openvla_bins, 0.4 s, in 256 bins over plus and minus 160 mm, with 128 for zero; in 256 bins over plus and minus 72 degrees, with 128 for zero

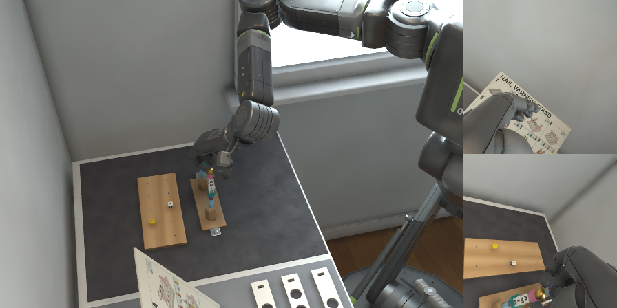R -46 45 1271, 2 70 72, -88 -33 35, 12, tips 18 28 106, 18 66 108, 7 43 74, -10 40 66, -21 39 60. L 228 218 773, -64 -41 65, 76 -47 45, 96, tips 15 12 123, 21 -106 124, 4 -106 125, -13 -107 122, -28 -104 102. Base. Camera 1088, 0 -71 -71

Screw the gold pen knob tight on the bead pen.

127 129 128 128 129 130 7 128 130 128 129 123 128 128 128 128 128 128 128 128 128 128 128 128 128 128 128 128 255 128 128 128 128 128 128 128 128 128 128 128 128 128 128 128 128 128 128
